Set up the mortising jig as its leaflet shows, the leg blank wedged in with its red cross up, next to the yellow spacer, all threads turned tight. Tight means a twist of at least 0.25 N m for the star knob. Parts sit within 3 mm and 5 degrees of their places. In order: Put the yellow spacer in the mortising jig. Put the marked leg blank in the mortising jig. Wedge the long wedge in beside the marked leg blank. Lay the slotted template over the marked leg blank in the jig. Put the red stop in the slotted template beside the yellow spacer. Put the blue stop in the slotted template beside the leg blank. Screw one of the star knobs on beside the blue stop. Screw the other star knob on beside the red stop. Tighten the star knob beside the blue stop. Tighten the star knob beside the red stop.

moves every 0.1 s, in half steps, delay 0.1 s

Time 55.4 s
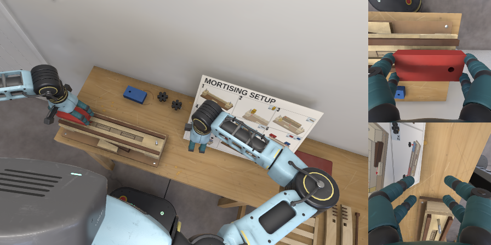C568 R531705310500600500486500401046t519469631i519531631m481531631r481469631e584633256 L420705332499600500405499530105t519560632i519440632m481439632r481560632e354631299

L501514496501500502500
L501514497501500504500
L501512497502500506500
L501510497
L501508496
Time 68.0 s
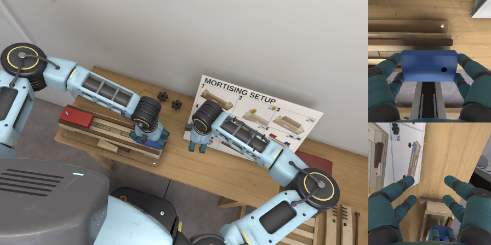C568 R532705310500600500486500401046t519469631i519531631m481531631r481469631e584633256 L490705310500600499595500470082t519548631i519451632m481451632r481548631e418631329

L497512499499500498500
L496510499499500496500
L496510499
L497510499499500496500
L497510499
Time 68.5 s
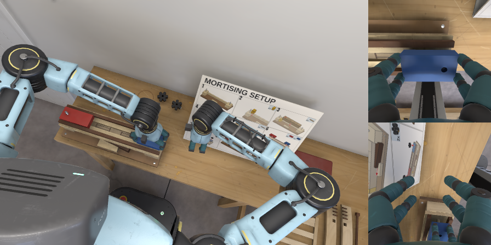C568 R532705310500600500486500401046t519469631i519531631m481531631r481469631e584633256 L490708310501600498595498470082t519548631i519451632m481451632r481548631e417632329

L497508499499498498500
L497506499501496497500
hold
L497502499500504500500
L498500501500508500500
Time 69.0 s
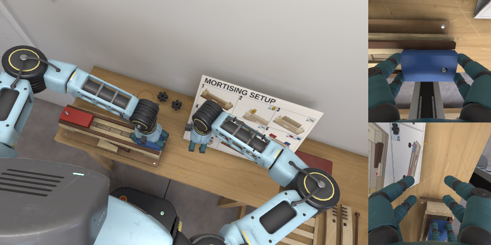C568 R532705310500600500486500401046t519469631i519531631m481531631r481469631e584633256 L490709310503600498596497471082t519548631i519451632m481451632r481548631e417634329

L499502498500504500500
L499502498
L499506498500496500500
L497508499
L497508499501498502500
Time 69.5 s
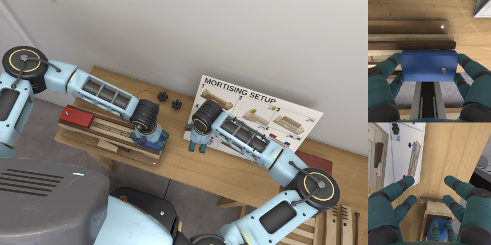C568 R532705310500600500486500401046t519469631i519531631m481531631r481469631e584633256 L490710310503600498595497469082t519548631i519450632m481451632r481548631e417634329

L499508498
L499510498501500504500
L499508498
L499506498
Lt500488500i500520500m500519500r500481500
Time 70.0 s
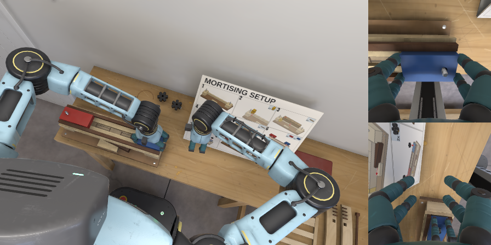C568 R532705309500600500486500401046t519469631i519531631m481531631r481469631e584633256 L490712310501600498595499470082t519548631i519451632m481451632r481548631e418635329

Lt500501500i500501500m500500499r500500499
Lt500502500i500498500m500498500r500502500
Lt500504500i500496500m500496500r500504500
Lt500507500i500493500m500493500r500507500
Lt500507500i500493500m500494500r500506500
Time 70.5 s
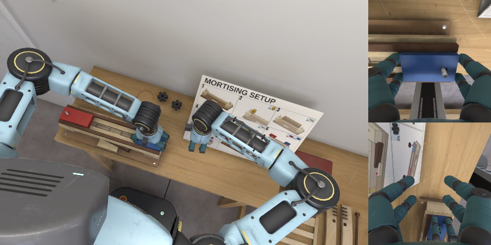C568 R532705310500600500486500401046t519469631i519531631m481531631r481469631e584633256 L490713310500600498595499470087t519551631i519448631m481447631r481551631e419635329

Lt500504500i500497500m500498500
L497500499
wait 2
L497486499
L496472499501498502500
L492466507501488502500
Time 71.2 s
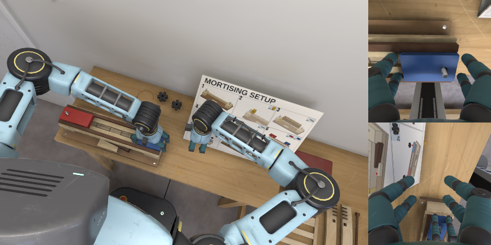C568 R532705310500600500486500401046t519469631i519531631m481531631r481469631e584633256 L490712310500600498595499470099t519557631i519443631m481443631r481557631e419635329

L486472515501474502500
L480478528500448500500e472486503
L472480536500426500500t500494500i500505500m500505500r500494500e467486502
L467482542501406502500t500488500i500511500m500511500r500488500
L466486545501394502500t500488500i500511500m500511500r500488500
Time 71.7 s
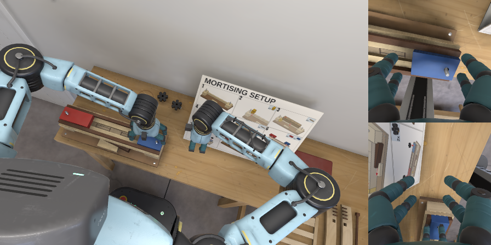C568 R532705310500600500486500401046t519469631i519531631m481531631r481469631e584633256 L487707314500600498600500494096t519556631i519444631m481444631r481556631e415632329

L466488545501388502500t500488500i500511500m500511500r500489500
L466490545503386501500t500488500i500511500m500511500r500489500
L466490545503384501500t500488500i500511500m500511500r500488500
L468492544501384502500t500495500i500511500m500511500r500489500
L468492544501384502500t500495500i500505500m500505500r500495500
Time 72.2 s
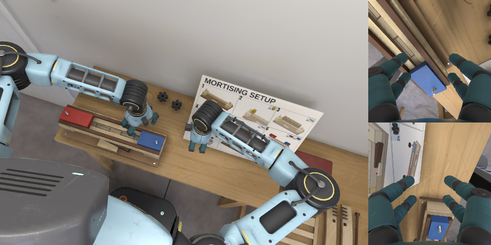C568 R532705310500600500486500401046t519469631i519531631m481531631r481469631e584633256 L480704323500600499575500566060t519536631i519460632m481461631r481539631e406631329

R498498501 L467494542501384502500i500505500m500505500r500496500e472496497
R489492512 L467494542501384502500i500504499m500504499r500495499e472492497
R478484524 L467494542503386501500t500490498i500516497m500516497r500484497
R455484542 L468496544503386501500t500499500i500502500m500501500r500499500
R432494556 L467496547502386499500t500502500
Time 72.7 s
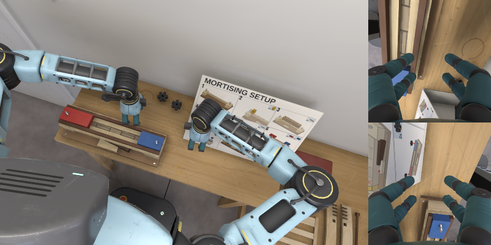C568 R530704311500600500486500401046t519469631i519531631m481531631r481469631e583633258 L474703333500600500501500600043t519529631i519470631m481471631r481528630e400630328

R408520566 L467500547500386500500r500507501
R393546571e411526596 L466500545500390500500i500497500
R391566579 L469502540500402500500
R401574589 L471504535502418499500
R421570606 L478508528502442499500
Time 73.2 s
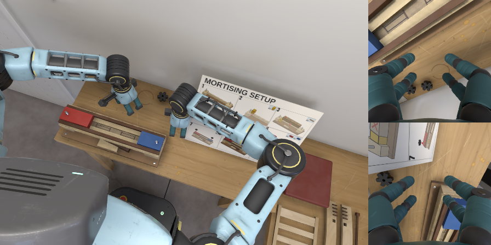C568 R513709325500600499486499401046t519469631i519531631m481531631r481469631e569637275 L467703342500600500429500571046t519531631i519469631m481469631r481531631e394631327

R442562620 L483512520503462501500
R477546623 L491510511
R510534616
R545526588 L500500500500498500500
R567522558
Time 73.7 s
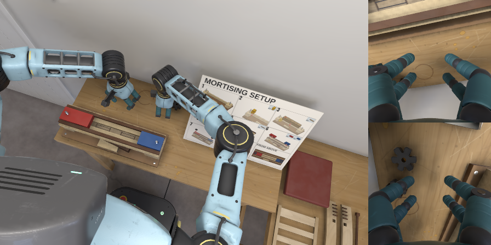C568 R503721349500600498486498401046t519469631i519531631m481531631r481469631e544645288 L464705347499600501412499548046t519531631i519469631m481469631r481531631e393632327

R570518528504500499500
R560514510
R538508500
hold
hold
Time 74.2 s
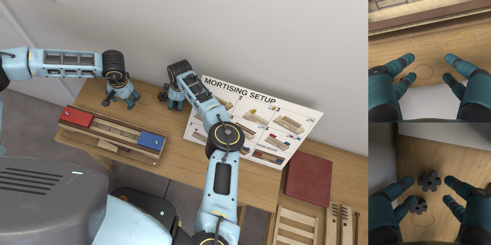C568 R514725356500600499486499401046t519469631i519531631m481531631r481469631e541648288 L464705347500600500412499548046t519531631i519469631m481469631r481531631e393632327

hold
hold
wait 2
L503498497
R503498495
hold
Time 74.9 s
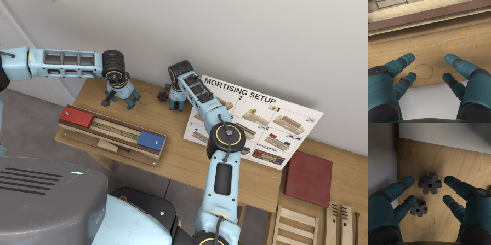C568 R515725356500600500486500401046t519469631i519531631m481531631r481469631e542648288 L464705347500600500412499548046t519531631i519469631m481469631r481531631e393632327

hold
R501498497
hold
hold
R499504496
R499508496
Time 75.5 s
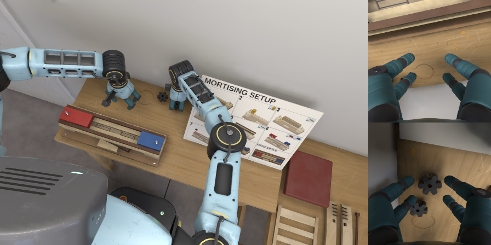C568 R515725356500600500486500401046t519469631i519531631m481531631r481469631e542648288 L465705347500600500412499548046t519531631i519469631m481469631r481531631e393632327

R499512496500498500500
R499512498
R497514497
R499514496
R499512496
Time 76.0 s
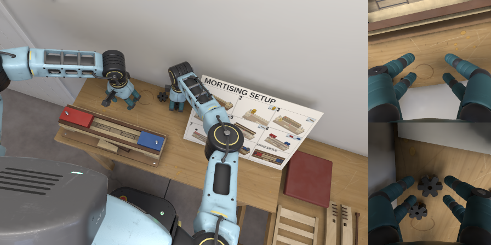C568 R515727356500600500487500401046t519469631i519531631m481531631r481469631e541649288 L465705347500600500412499548046t519531631i519469631m481469631r481531631e393632327

R501512497
R501512497
R501512497
R499508496
hold
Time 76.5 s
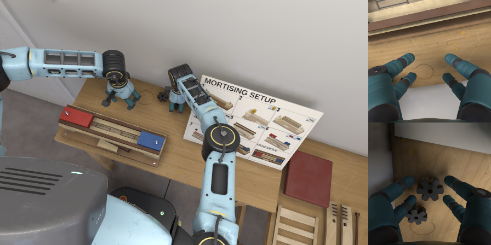C568 R515730356500600500487500401046t519469631i519531631m481531631r481469631e539651288 L465705347500600500412499548046t519531631i519469631m481469631r481531631e393632327

hold
Rt500506500i500494500m500494500r500506500
R501500497t500512500i500488500m500488500r500512500
Rt500512500i500488500m500488500r500512500
Rt500503500i500495499m500495499r500505499
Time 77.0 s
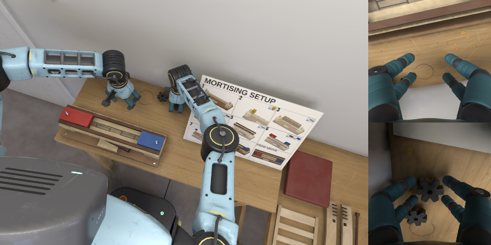C568 R514731356500600500487500401035t519474631i519526631m481526631r481474631e538651288 L465705347500600500412500548046t519531631i519469631m481469631r481531631e393632327

Rt500507498i500487496m500488496r500512496
R501500496t500513495i500479491m500479492r500520492
Rt500516494i500476490m500477491r500524491
Rr500523491
Rm500478491
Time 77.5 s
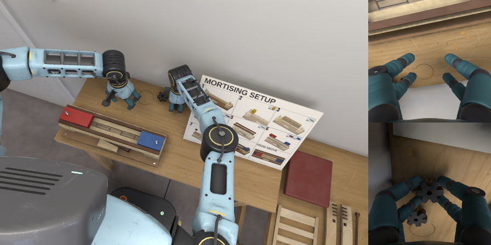C568 R514732356500600500487500401024t519480630i519520631m481520631r481479631e538651288 L465705347500600500412500548046t519531631i519469631m481469631r481531631e393632327

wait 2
R501478496 L484494503
R499458496e518474503 L465490509
R493440498 L440486515
R479436500 L425488520
R449440504 L432498518
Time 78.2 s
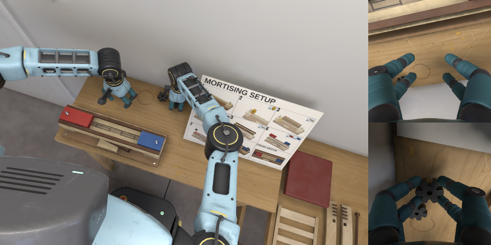C568 R514727356500600500487500401023t519480630i519520631m481520631r481480631e541648288 L460704348500600500412500548046t519531631i519469631m481469631r481531631e389631326

R415446504 L450510514
R390446491 L473514507
R381442471
R403436435e510466505
R435434403e553464495
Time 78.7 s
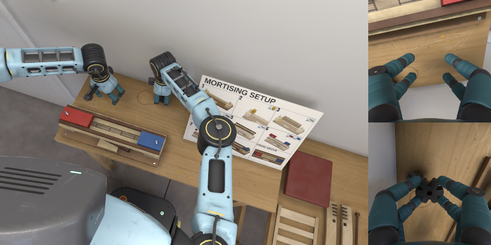C568 R498715356500600500487500401023t519480630i519520631m481520631r481480631e535643291 L450705352500600500412500548046t519531631i519469631m481469631r481531631e381632323

R478434373e593460482
R506436357e608464469
R516444354e598466466
R514458361 Le505494503
R516482369
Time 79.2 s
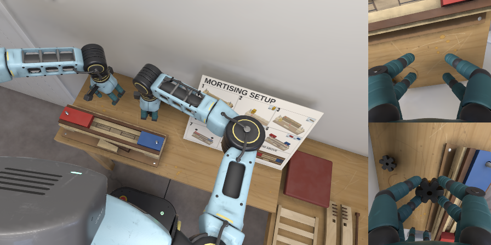C568 R491702333500600502487502401023t519480630i519520631m481520631r481480631e552635287 L450705351500600500412500548046t519531631i519469631m481469631r481531631e382632323

R522498379
R525508402
R523510427
R515506455
hold
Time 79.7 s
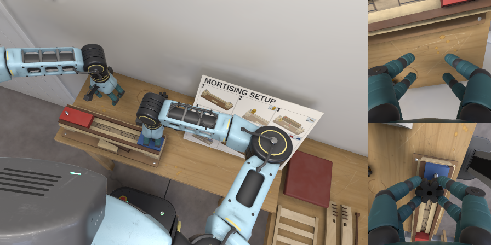C568 R494700310500600501487501401023t519480630i519520631m481520631r481480631e564633280 L450705351500600500412500548046t519531631i519469631m481469631r481531631e382631323

hold
hold
hold
hold
R501502497496502501500
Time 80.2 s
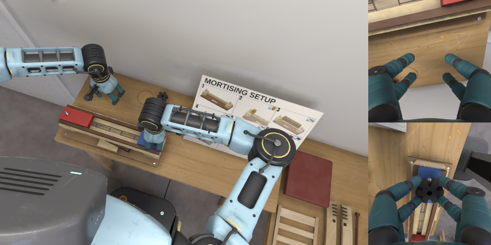C568 R495701308500600500487500401023t519480630i519520631m481520631r481480631e565633279 L450705351500600500412500548046t519531631i519469631m481469631r481531631e382631323

R502506499492502502500
R504508499491502505500
R504510499493500504500
R502510499
R501512497498500501500
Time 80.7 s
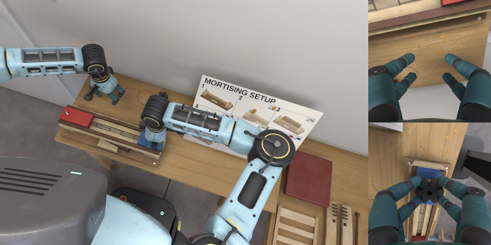C568 R496702308498600495486495401023t519480630i519520631m481520631r481480631e565635279 L450705351500600500412500548046t519531631i519469631m481469631r481531631e382631323

R499512498
R499512498
R501512497
R501512496
R501510496
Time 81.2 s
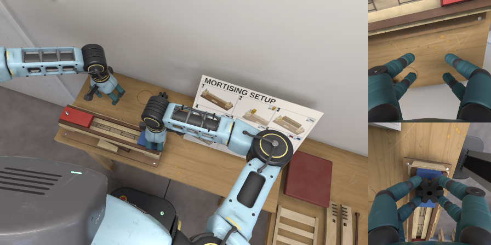C568 R495705308498600495486494401023t519480630i519520631m481520631r481480631e565636279 L450705351500600500412500548046t519531631i519469631m481469631r481531631e382631323

hold
R501504496
R501502497
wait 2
L518504503
Rt499513495i501477490m501477490r501522491 L539510509
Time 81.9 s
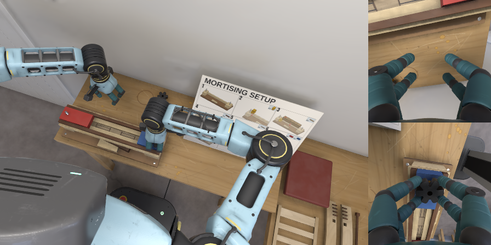C568 R495706308498600495486495401023t519481630i519520631m481520631r481480630e565637279 L450705351500600500412500548046t519531631i519469631m481469631r481531631e382631323

L571520519502500499500
L599530527
L624538533506500498500
L640544537510500497500
L646550537511500496500
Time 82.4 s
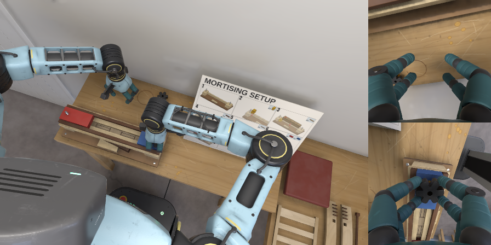C568 R495706308498600495486495401023t518481630i519520631m481520631r481480630e565637279 L464710356500600501412499548046t519531631i519469631m481469631r481531631e396634328

L644552535513500494500
L630550531511500494500
L610548527511500494500
L580542520
L554534512
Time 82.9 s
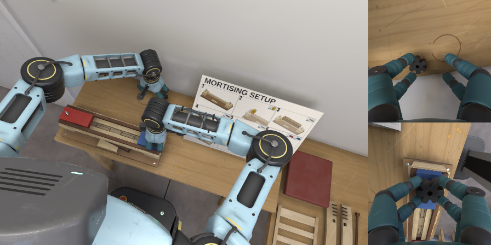C568 R495706308498600495486495401023t518481630i519520631m481520631r481480630e565637279 L492720364502600506412499548046t519531631i519469631m481469631r481531631e426643326

L529522505
hold
hold
hold
hold
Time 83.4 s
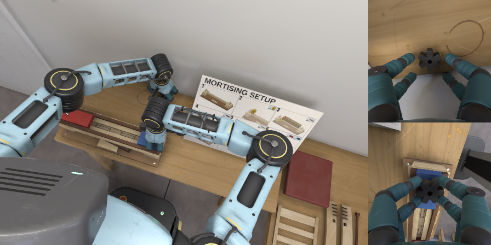C568 R495706308498600495486495401023t518481630i519520631m481520631r481480630e565637279 L499725365503600508412498548046t519531631i519469631m481469631r481531631e436646322

hold
hold
L497498499
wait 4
L497504499
L499508498
L499512498
L499512496
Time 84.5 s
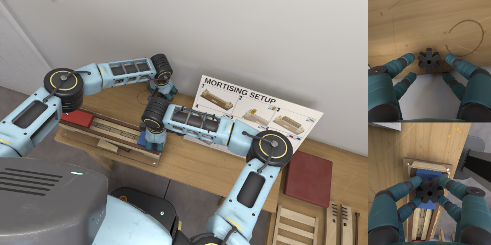C568 R495706308498600495486495401023t518481630i519520631m481520631r481480630e565637279 L499726366503600509412498548046t519531631i519469631m481469631r481531631e436646322

L499514496
L499514498
Rt500512496m500476489 L499514498
L499512498
L499514498
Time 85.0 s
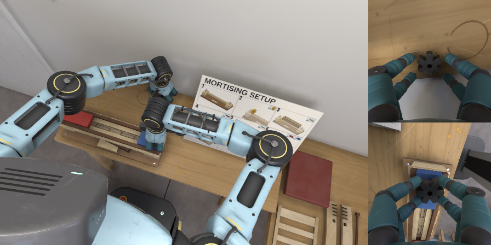C568 R495706308498600495486495401023t518481630i519520631m481520631r481480630e565637279 L499729366503600509412498548046t519531631i519469631m481469631r481531631e437648321

L499512496t500494500i500506500m500506500r500494500
L499510498t500488500i500512500m500512500r500488500
Lt500488500i500512500m500512500r500488500
L499502498t500498500i500504499m500505499r500496499
Lt500495498i500510497m500511497r500490497
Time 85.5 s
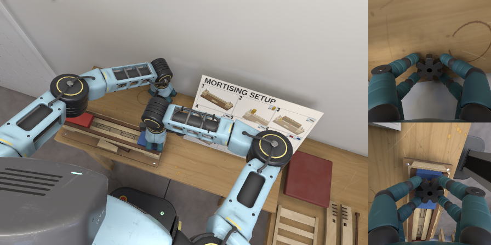C568 R495706308498600495486495401023t519481630i519520631m481520631r481480630e565637279 L499731366503600509412498548030t519522631i519477631m481477632r481523631e438650320

Lt500489496i500519493m500519493r500482493
Lt500488496m500519493
Lt500491497i500514495m500515494r500486495
Lt499491497m500514495
L497488497t499490497i500510497r500494499
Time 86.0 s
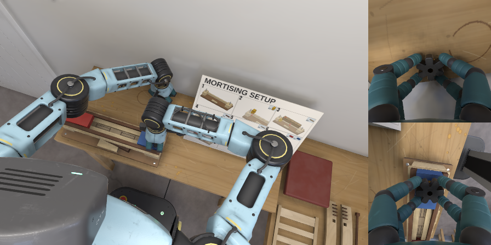C568 R495706308498600495486495401023t519481630i519520631m481520631r481480630e565637279 L499732366503600509412498548024t520522630i519482630m481480630r481516629e438650320

L494472496i500511496r500494498
L479452492
L451438480t499489496i500512496m500514495r500492497
L414430469t498487496i500514495m500517494r500490496
L380428455t498486495i500517493m500519492r500487495
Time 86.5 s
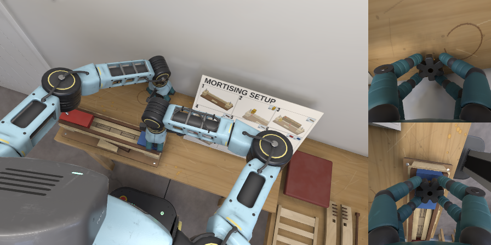C568 R495706308498600495486495401023t519481630i519520631m481520631r481480630e565637279 L497726365503600509412498548024t520522630i519482630m481481630r481516629e432646324

L357432448m500520492e332442521
L345438443e330446500
L340444440e334454480
L338450441e340464461
L337454439e345472443
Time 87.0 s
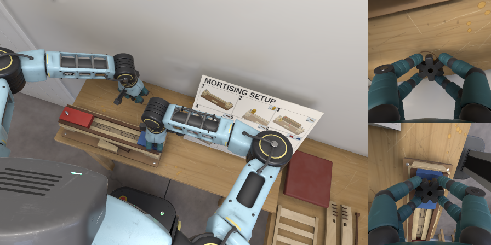C568 R495706308498600495486495401023t519481630i519520631m481520631r481480630e565637279 L469712355504599510412498548024t520522630i519482630m481481630r481516629e397634328

L338456441e348474425
L339460439
L339462439
L347468442
L359476447
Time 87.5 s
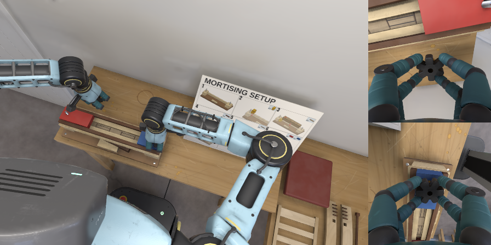C568 R495706308498600495486495401023t519481630i519520631m481520631r481480630e565637279 L436703344504599510412499548024t520522630i519482630m481481630r481516629e364630311

L385486455
L416496466
L446502477i501517493m501520492r501488496
L471504488
hold
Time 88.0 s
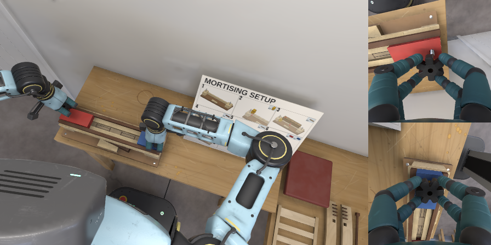C568 R495706308498600495486495401023t519481630i519520631m481520631r481480630e565637279 L413700335504600509412499548024t520522630i519482630m481481630r481516629e349631289

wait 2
Li501517493m501520492r501488496
Li501517493m501520492r501488496
Li501516493m501520492r501489496
L503498497i501516493m501520492r501489496
Li501516493m501520492r501489496
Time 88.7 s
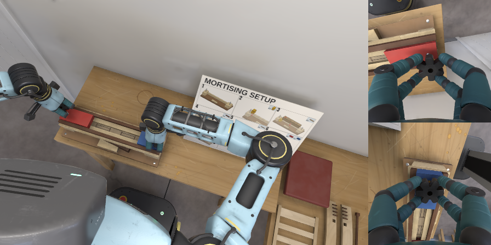C568 R495706308498600495486495401023t519481630i519520631m481520631r481480630e565637279 L411701335503600509412498548023t520522630i519482630m481481630r481516629e348631288

Li501516494m501520492r502489496
Li502516494m502520492r502489496
Li502516494m502520492r502489496
Li502516493m502520492r502489495
Li502516493m502520492r502489496
L502500499i502516494m502520492r502489496
L504502499496500501500i502516494m502520492r502489496
L506506498492500502500t498485495i502516494m502520492r502489496
L505508496490500503500i502516493m502520492r502489496
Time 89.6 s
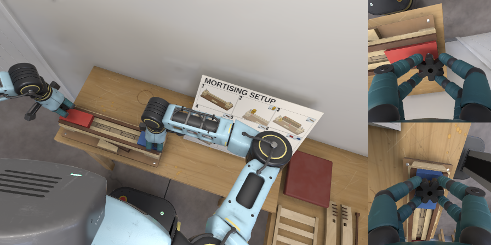C568 R495706308498600495486495401023t519481630i519520631m481520631r481480630e565637279 L412701335503600508412499548023t520522630i519482630m481481630r481516629e348631288

L503510497i502516493m502520492r502489496
L503510497496500501500i502516493m502520492r502489496
L501510497i502516493m502520492r502489496
Rt500511497i501477490m501475488r501522491 L501510497i502516493m502520492r502489496
L501512497i502516493m502520492r502489496
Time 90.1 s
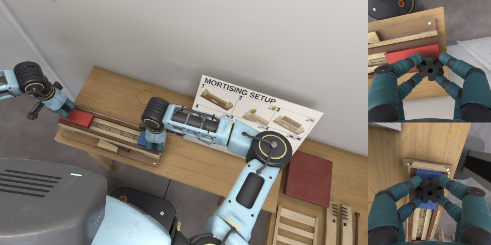C568 R495706308498600495486495401023t519481630i519520631m481520631r481480630e565637279 L412703335501600504412500548023t519522630i519482630m481481630r481516629e350631291

L501512497i502516493m502520492r502489496
L501510497i502516493m502520492r502489496
L501508497i502516494m502520492r502489496
Li502516494m502520492r502489496
Li502516494m502520492r502489496
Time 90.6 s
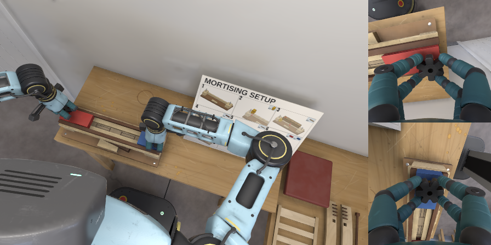C568 R495706308498600495486495401023t519480630i519520631m481520631r481480630e565637279 L412706335501600503412500548023t519522630i519482630m481481630r481516629e350631292

Lt499485494i502516494m502520492r502489496
Li502516494m502520492r502489496
Li502516494m502520492r502489496
Li502516494m502520492r502489496
Li502516494m502520492r503489496
R501502497498516501500 L501500497500518500500i503516494m502520492r503489496
R501502497498546501500 L501500497500550500500i503516494m503520492r503489496
R501502497498582501500 L501500497500588500500t498485495i503516494m503520492r503489496
R503502495498612501500 L501500497500620500500i503510496m503520492r503489496
R503502495498630501500e510508491 L501500497500640500500i503509496m503520492r503489496
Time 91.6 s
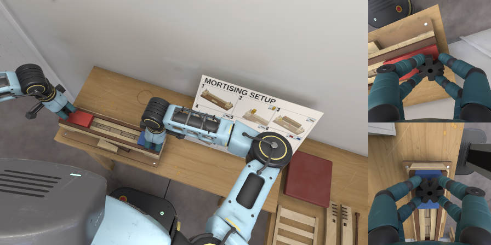C568 R495706308497600496466495406023t519480630i519520631m481520631r481480630e565638278 L412706335502600503425500566019t520521630i519487629m481481630r481515629e350631291

R503502495498638501500 L499500498501650502500i503509497m503520492r503489496
R503502495500642500500 L499500498501654502500i503509496m503520491r503489496
R501502496500642500500 L499500498501654502500i503509496m503520491r503490496
R501502496501642502500 L499500498500652500500i503509496m503521491r503490496
R501502496499642503500 L499500498500652500500i503509497m503521492r503490497
